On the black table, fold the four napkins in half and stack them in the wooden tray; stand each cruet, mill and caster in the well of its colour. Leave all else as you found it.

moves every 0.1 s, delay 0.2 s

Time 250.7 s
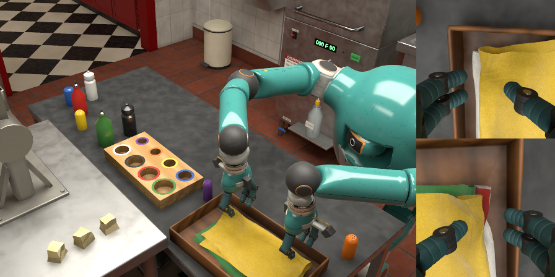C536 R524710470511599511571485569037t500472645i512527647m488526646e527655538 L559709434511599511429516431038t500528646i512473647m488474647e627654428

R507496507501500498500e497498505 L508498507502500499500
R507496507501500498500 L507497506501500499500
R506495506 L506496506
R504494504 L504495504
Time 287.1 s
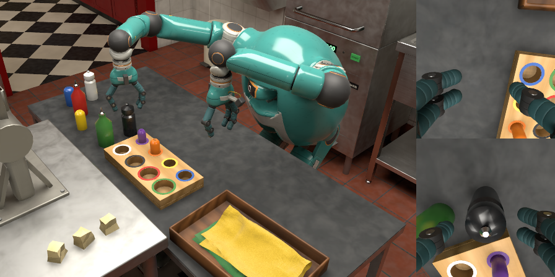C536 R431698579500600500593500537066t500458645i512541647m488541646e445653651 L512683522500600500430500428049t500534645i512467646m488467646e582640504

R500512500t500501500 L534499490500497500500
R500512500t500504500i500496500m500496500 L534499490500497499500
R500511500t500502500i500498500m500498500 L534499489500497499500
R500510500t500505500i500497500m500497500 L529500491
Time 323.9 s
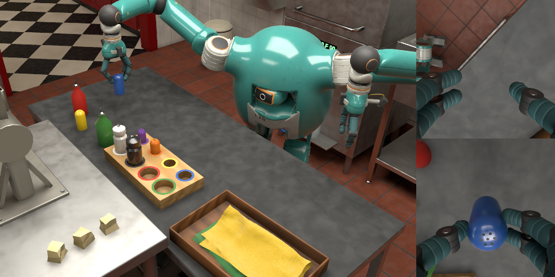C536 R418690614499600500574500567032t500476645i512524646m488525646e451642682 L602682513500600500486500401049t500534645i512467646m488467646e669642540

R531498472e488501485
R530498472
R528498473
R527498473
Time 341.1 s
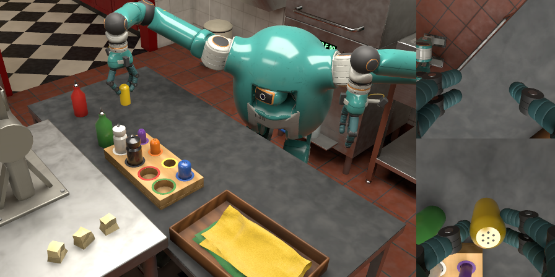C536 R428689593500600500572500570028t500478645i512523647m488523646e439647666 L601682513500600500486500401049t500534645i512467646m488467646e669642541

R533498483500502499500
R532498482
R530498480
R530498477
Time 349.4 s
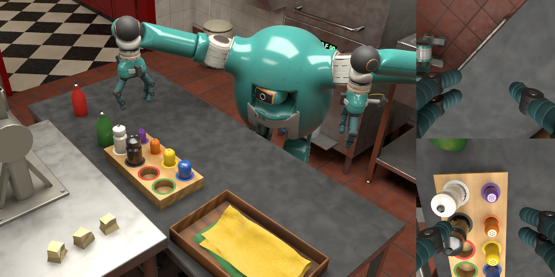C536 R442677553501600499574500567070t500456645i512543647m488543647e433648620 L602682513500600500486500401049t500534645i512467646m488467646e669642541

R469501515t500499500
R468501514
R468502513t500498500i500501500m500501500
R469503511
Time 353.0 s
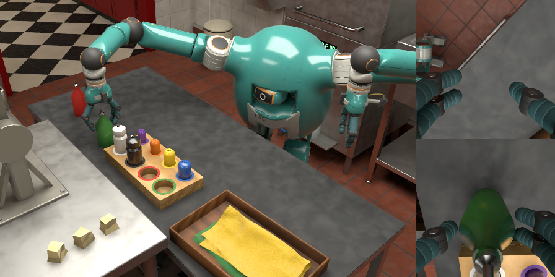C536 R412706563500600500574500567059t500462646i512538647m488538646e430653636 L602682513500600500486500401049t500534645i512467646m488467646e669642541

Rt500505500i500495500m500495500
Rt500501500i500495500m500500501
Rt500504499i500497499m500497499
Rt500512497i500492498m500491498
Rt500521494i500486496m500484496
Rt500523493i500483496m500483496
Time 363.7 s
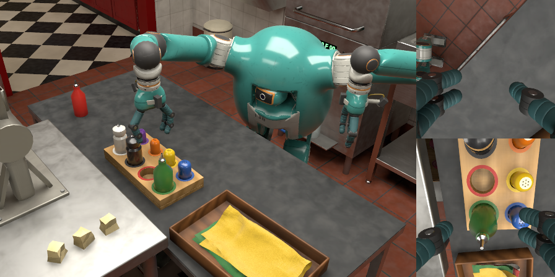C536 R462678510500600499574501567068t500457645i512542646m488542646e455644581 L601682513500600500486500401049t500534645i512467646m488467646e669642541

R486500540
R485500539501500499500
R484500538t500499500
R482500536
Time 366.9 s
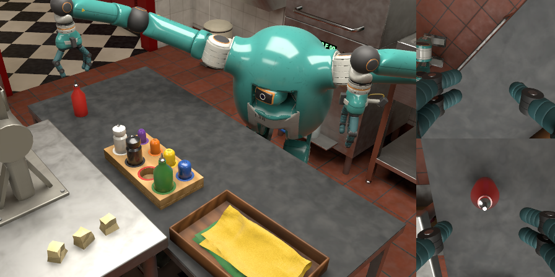C536 R380680611501600500574500567070t500456645i512543646m488543646e434650654 L602682513500600500486500401049t500534645i512467646m488467646e669642541

hold
R501504499
R501509499
R500515500
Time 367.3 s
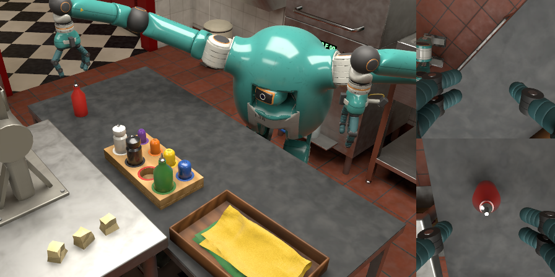C536 R379680611500600500574500567070t500456645i512543646m488543646e434650654 L602682513500600500486500401049t500534645i512467646m488467646e669642541

R500519500t500501500i500499500m500499500
R500520500
R500520500
R500521500
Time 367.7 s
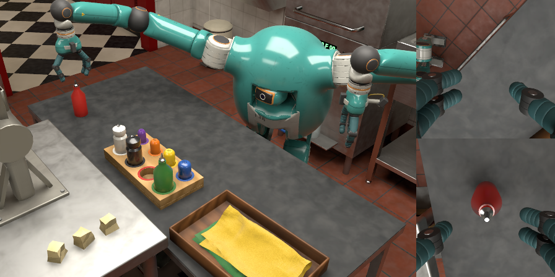C536 R379686611500600500574500567070t500456645i512543646m488543646e434650656 L602682513500600500486500401049t500534645i512467646m488467646e669642541

R500521500t500501500i500499500m500499500
R500520500
R501520500e500505505
R500520500t500505500i500496500m500496500
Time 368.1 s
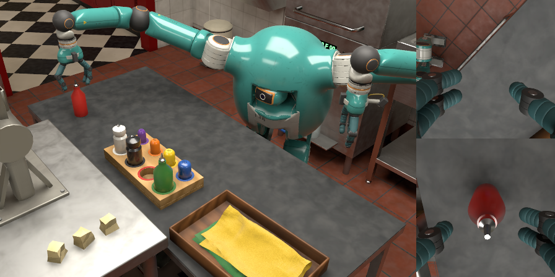C536 R379695611500600500574500567068t500457645i512542646m488542646e435650659 L602682513500600500486500401049t500534645i512467646m488467646e669642541

R500519500t500502500i500498500m500498500
R500516501t500505500i500496500m500496500
R500511500t500499500i500500501m500500501
R500506500
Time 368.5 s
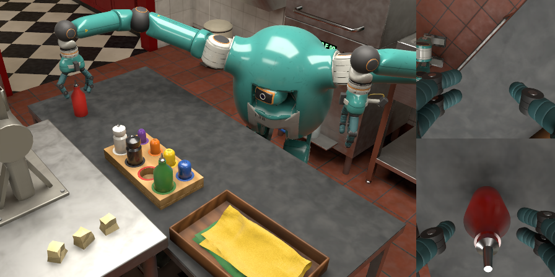C536 R379703611500600500574500567063t500460645i512540646m488540646e435652660 L602682513500600500486500401049t500534645i512467646m488467646e669642541

R500502500i500501500m500501500
hold
hold
R499500500t500503500i500498500m500498500
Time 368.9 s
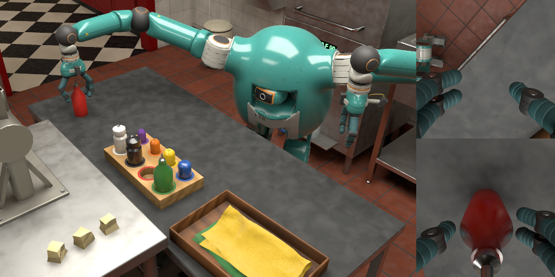C536 R379706611500600500574500567063t500459645i512540646m488540646e435652661 L602682513500600500486500401049t500534645i512467646m488467646e669642541

Rt500507500i500495500m500495500
R499500500t500505500
Rt500505500i500495500m500495500
Rt500505500i500495500m500495500
Ri500495500m500495500
Rt500505500i500495500m500495500
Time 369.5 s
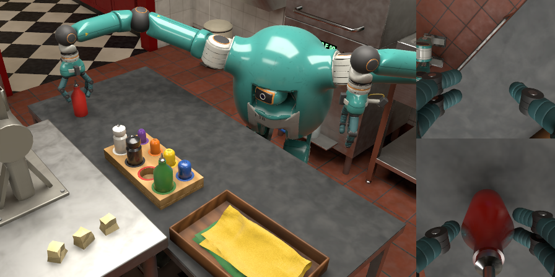C536 R379706611500600500574500567054t500465645i512535647m488535646e435652660 L602682513500600500486500401049t500534645i512467646m488467646e669642541

Rt500501500i500499500m500499500
Rt500508498i500494499m500494499
Rt500516495i500488497m500488497
Rt500522493i500483496m500483496
hold
Rt500521494i500483496m500483496
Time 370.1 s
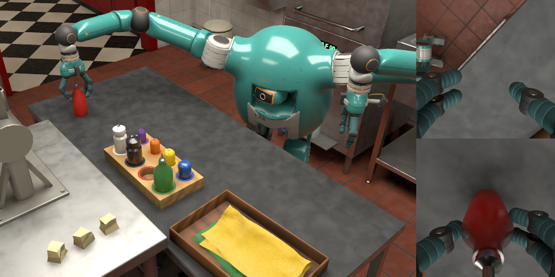C536 R379706611500600500574500567044t500470645i512531646m488531646e435652660 L601682513500600500486500401049t500534645i512467646m488467646e669642541

hold
Ri500483496
hold
R500498500
R501493500
R501485500
R503478499
R506474498
R509476496
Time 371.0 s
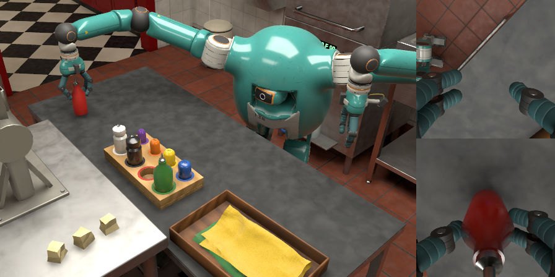C536 R379703611500600500574500567044t500470645i512531646m488531646e435652660 L601682513500600500486500401049t500534645i512467646m488467646e669642541

R512479494
R517482490
R521483488
R524484487
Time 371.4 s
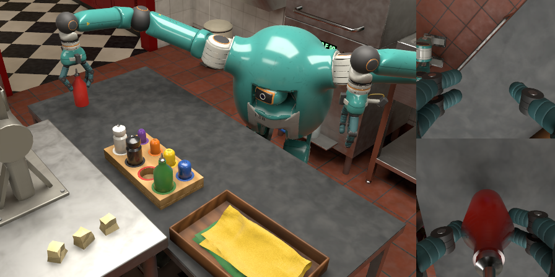C536 R383694609500600500574500567044t500470645i512531646m488531646e435651660 L601682513500600500486500401049t500534645i512467646m488467646e669642541

R526485486
R528486484e499503499
R529488483
R528489483
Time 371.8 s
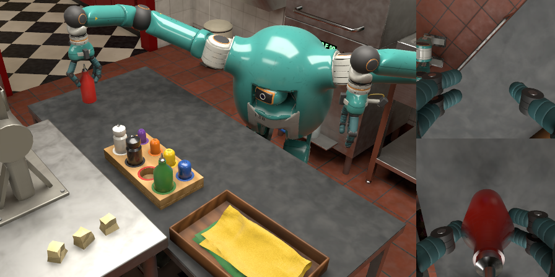C536 R393687604499600500574500567044t500470645i512531646m488531646e436650661 L601682513500600500486500401049t500534645i512467646m488467646e669642541

R528491484
R527493484
R526494484
R524495484
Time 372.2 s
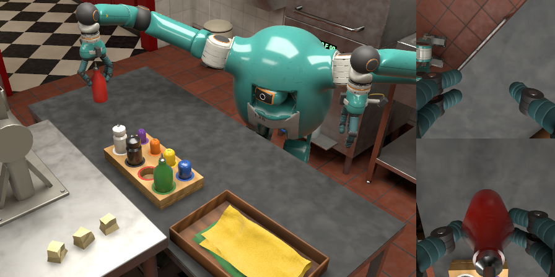C536 R405682597499600500574500567044t500470645i512531646m488531646e435650660 L601682513500600500486500401049t500534645i512467646m488467646e669642541

R523495483
R523496482
R522496481
R522496480
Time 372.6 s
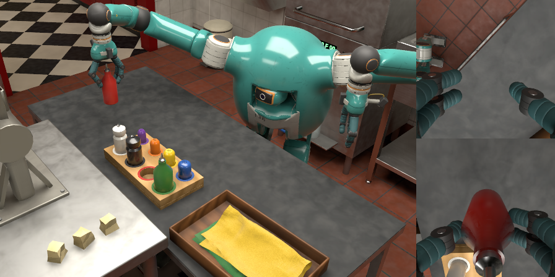C536 R416680590499600500574500567044t500470645i512531646m488531646e435650657 L601682513500600500486500401049t500534645i512467646m488467646e669642541

R522496480
R521496479
R521496478
R521497477
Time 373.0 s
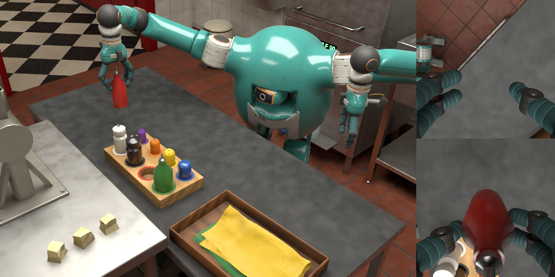C536 R425679582500600500574500567044t500470645i512531646m488531646e433649651 L601682513500600500486500401049t500534645i512467646m488467646e669642541

R521498477
R520498477
R520497478
R520498478e501494478
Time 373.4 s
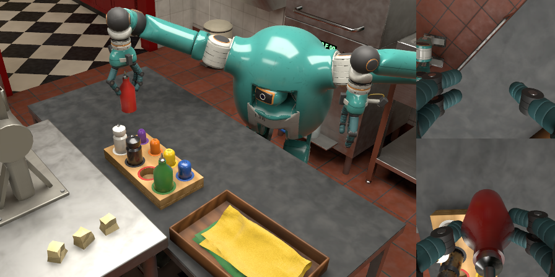C536 R434678572500600500574500567044t500470645i512531646m488531646e432648641 L601682513500600500486500401049t500534645i512467646m488467646e669642541

R520498478e502493478
R521498478e502496476
R521500478
R522500477
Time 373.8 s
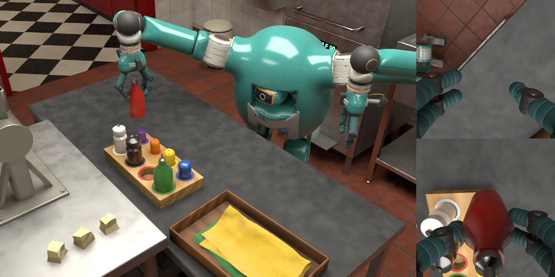C536 R443677562500600500574500567044t500470645i512531646m488531646e432646631 L601682513500600500486500401049t500534645i512467646m488467646e669642541

R522499476
R523499476
R522499476
R521499476
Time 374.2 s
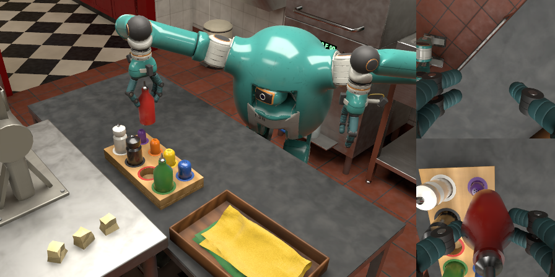C536 R453677552500600500574500567044t500470645i512531646m488531646e434645620 L601682513500600500486500401049t500534645i512467646m488467646e669642541

R520499476
R518500477
R516500477e511495477
R512499476
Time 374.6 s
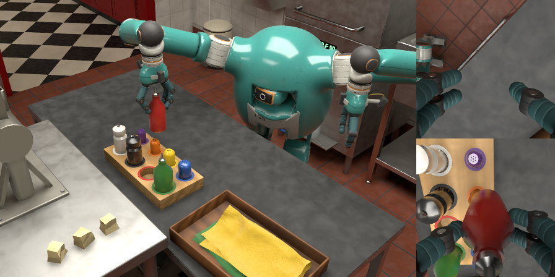C536 R462677542500600500574500567044t500470645i512531646m488531646e437644608 L601682513500600500486500401049t500534645i512467646m488467646e669642541

R509498476
R504499473
R499500471
R492500471
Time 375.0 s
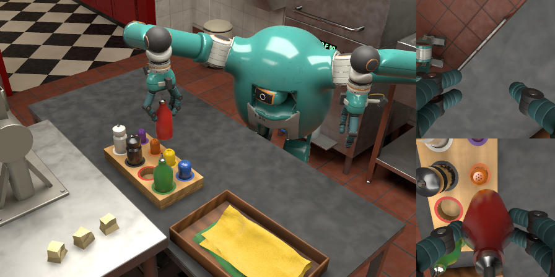C536 R468677532500600500574500567044t500470645i512531646m488531646e443643598 L602682513500600500486500401049t500534645i512467646m488467646e669642541

R486501473
R480504476
R479506480
R486504488
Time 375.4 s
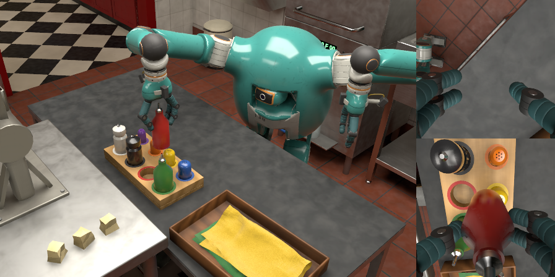C536 R465677520500600500574499567044t500470645i512531646m488531646e449643588 L602682513500600500486500401049t500534645i512467646m488467646e669642541

hold
R500499500
hold
R499500500
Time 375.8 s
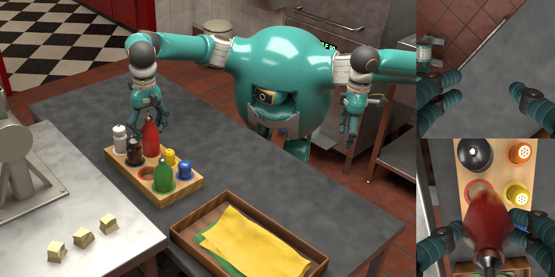C536 R460680514500600501574499567044t500470645i512531646m488531646e451645584 L601682513500600500486500401049t500534645i512467646m488467646e669642541

R495507496
R492515493
R493524494
R496528497
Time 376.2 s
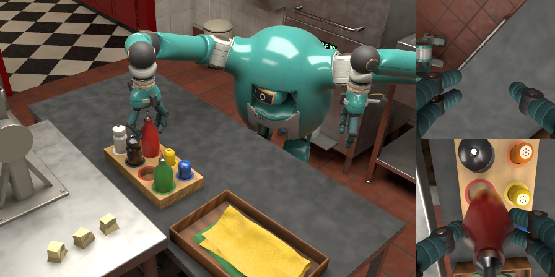C536 R459681513500600500574500567044t500470645i512531646m488531646e451645584 L602682513500600500486500401049t500534645i512467646m488467646e669642541

R499524499
R500516500
R500508501
R500502500
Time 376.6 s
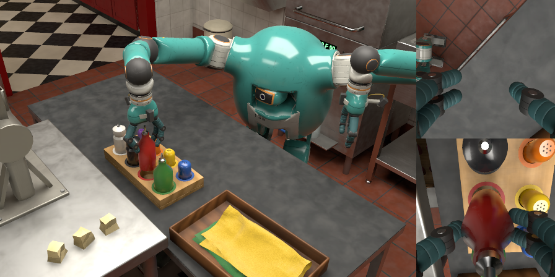C536 R457691512500600500574500567044t500470645i512531646m488531646e449650584 L601682513500600500486500401049t500534645i512467646m488467646e669642541

hold
hold
R501500500
R501501500
R501503500
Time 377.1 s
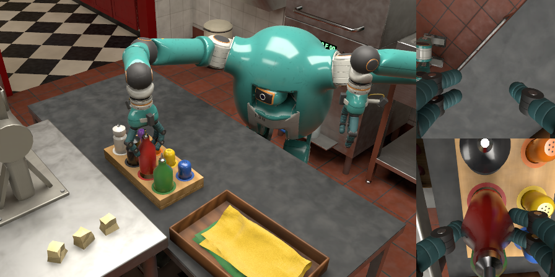C536 R457694512500600500574500567044t500470645i512531646m488531646e449651584 L602682513500600500486500401049t500534645i512467646m488467646e669642541

R500504500
R500504500
R500504500
R500504501
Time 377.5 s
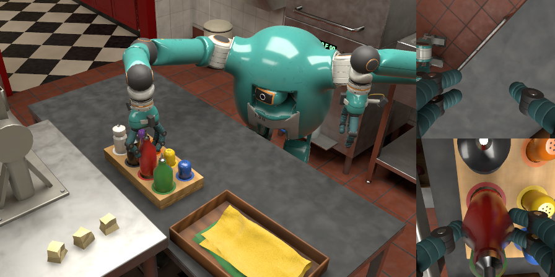C536 R457695511500600500574500567044t500470645i512531646m488531646e448652584 L602682513500600500486500401049t500534645i512467646m488467646e669642541

R500504501
R500503500
R500503500
R500502500
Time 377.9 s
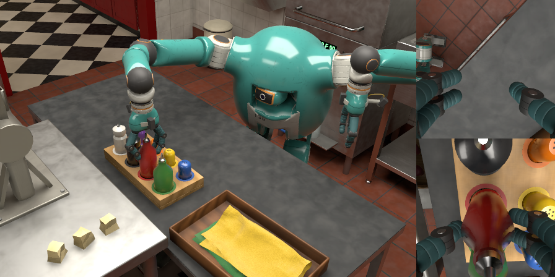C536 R457697512500600500574500567044t500470645i512531646m488531646e448652585 L601682513500600500486500401049t500534645i512467646m488467646e669642541

hold
hold
R500502500
R500504500
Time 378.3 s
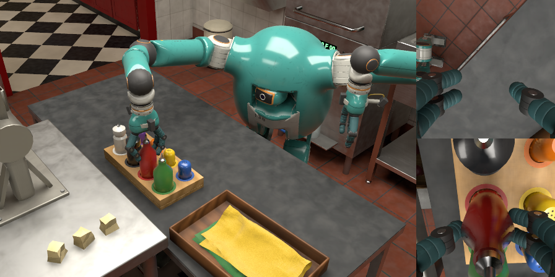C536 R457698512500600500574500567044t500470645i512531646m488531646e448653585 L601682513500600500486500401049t500534645i512467646m488467646e669642541

R500506500
R500506500
R500506500
R500505500
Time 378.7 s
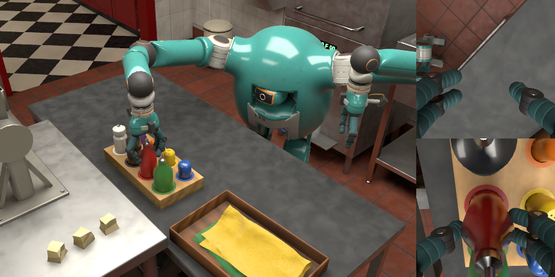C536 R457700512500600500574500567044t500470645i512531646m488531646e447654585 L601682513500600500486500401049t500534645i512467646m488467646e669642541

R500504500
R500504500t500516496i500487497m500487497
Rt500505499i500495499m500495499
Rt500499500i500501500m500501500
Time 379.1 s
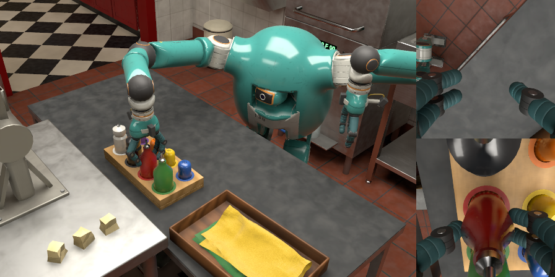C536 R457703511500600500574500567044t500470645i512531646m488531646e447655585 L601682513500600500486500401049t500534645i512467646m488467646e669642541

Rt500498500i500502500m500502500
Rt500497500i500504500m500504500
Rt500496500i500504500m500504500
Rt500492500i500507500m500507500
Ri500505500m500505500
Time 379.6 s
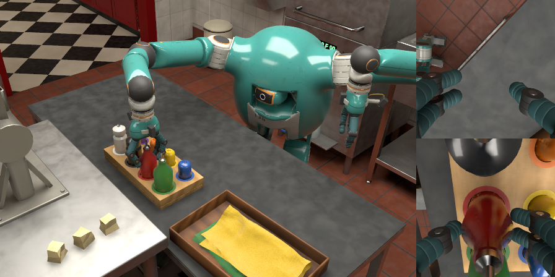C536 R457703511500600500574500567050t500467645i512534646m488534646e447655585 L602682513500600500486500401049t500534645i512467646m488467646e669642541

hold
hold
hold
hold
R500493500
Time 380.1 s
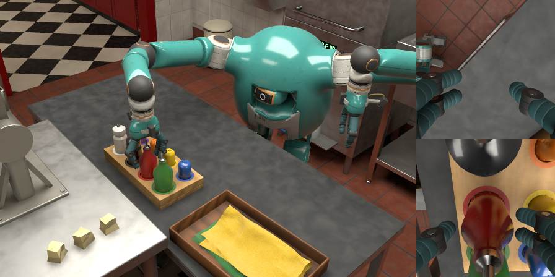C536 R457703511500600500574500567062t500460645i512539646m488539646e447655585 L602682513500600500486500401049t500534645i512467646m488467646e669642541

R500484500t500499500i500501500m500501500
R500474500e505486499
R500468500t500498500i500502500m500502500
R500464501
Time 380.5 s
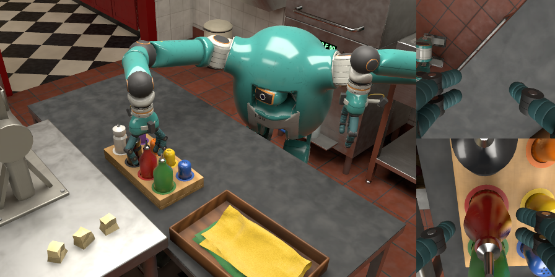C536 R457699511500600500574500567063t500459645i512539646m488539646e447654585 L601682513500600500486500401049t500534645i512467646m488467646e669642541

R499464502t500498500i500502500m500502500
R497464505
R496468509t500497500i500503500m500503500
R499479513
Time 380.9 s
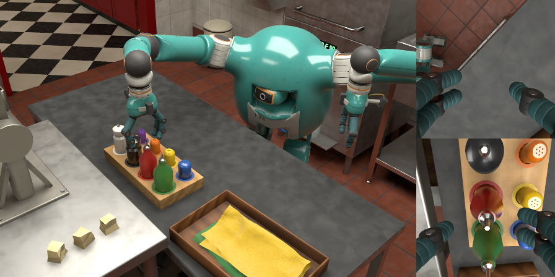C536 R457683512500600500574500567066t500458645i512541646m488541646e450647584 L602682513500600500486500401049t500534645i512467646m488467646e669642541

R504492517t500497500i500504500m500503500e492491516
R510499525e486494523
R515500532t500497500i500503500m500503500
R518500536
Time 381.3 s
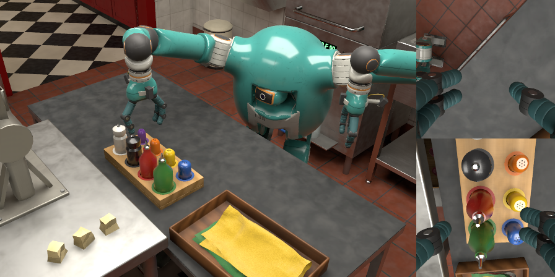C536 R457676518500600500574500567072t500455645i512544646m488544646e450642588 L601682513500600500486500401049t500534645i512467646m488467646e669642541

R519500538t500497500i500503500m500503500
R517500537
R515500535t500498500m500503500
R513500533
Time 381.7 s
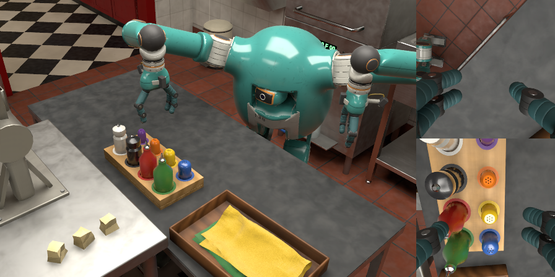C536 R464676534499600499574501567077t500452645i512547646m488546646e442642600 L602682513500600500486500401049t500534645i512467646m488467646e669642541

R511500532t500498500i500502500m500502500
R510500532
R509501533t500498500i500502500m500502500
R508501534
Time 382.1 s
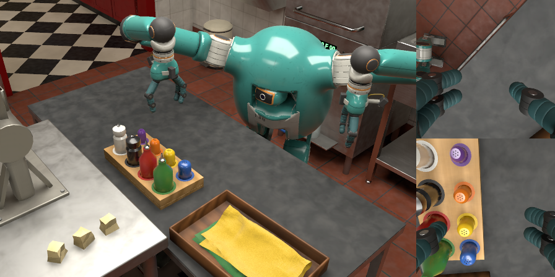C536 R469676548500600499574501567081t500450645i512548646m488549646e438642610 L602682513500600500486500401049t500534645i512467646m488467646e669642541

R507500534i500502500m500502500
R506500534t500499500
R506501534t500498500i500502500m500502500
R505501534
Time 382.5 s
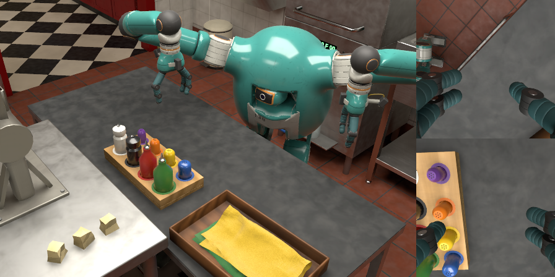C536 R472676563500600499574501567084t500449645i512550646m488550646e435643621 L602682513500600500486500401049t500534645i512467646m488467646e669642541

R503500535i500502500
R502500535m500501500
R502501535t500498500m500502500
R501501536i500501500
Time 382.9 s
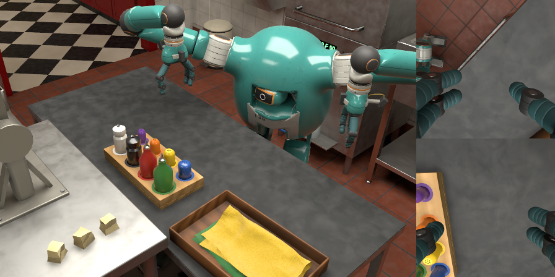C536 R474676578500600499574501567087t500447645i512552646m488552646e433644633 L602682513500600500486500401049t500534645i512467646m488467646e669642541

R500501536i500502500
R500501536m500501500
R499501535t500499500m500501500
R498501528e504511526
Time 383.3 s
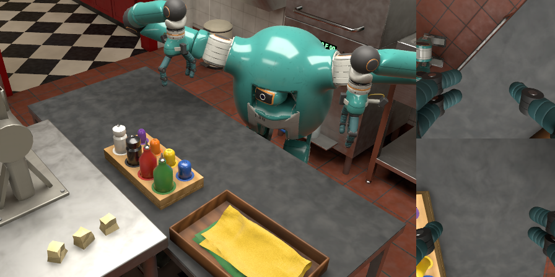C536 R474676594500600499574501567090t500446645i512553647m488553646e433647648 L602682513500600500486500401049t500534645i512467646m488467646e669642541

R498501520e502511517
R500501510
hold
R500500500
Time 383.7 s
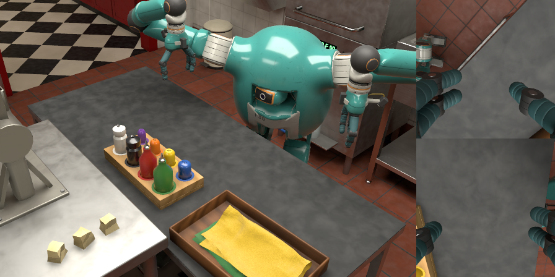C536 R473677605500600499574501567092t500445645i512554646m488554647e435651660 L602682513500600500486500401049t500534645i512467646m488467646e669642541

hold
hold
hold
hold
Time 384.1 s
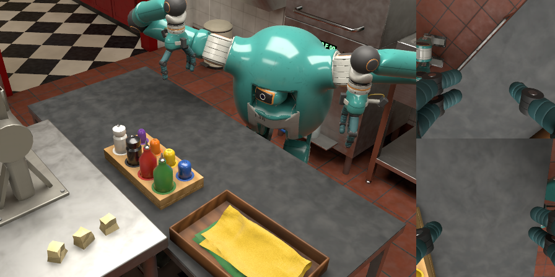C536 R473677605500600500574501567092t500445645i512554646m488554647e435652660 L602682513500600500486500401049t500534645i512467646m488467646e669642541

hold
hold
hold
hold
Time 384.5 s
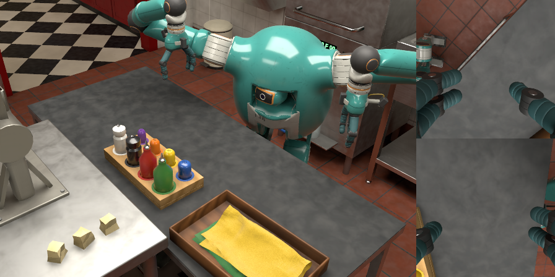C536 R473677605500600500574501567092t500445645i512554646m488554647e435652660 L602682513500600500486500401049t500534645i512467646m488467646e669642541

done
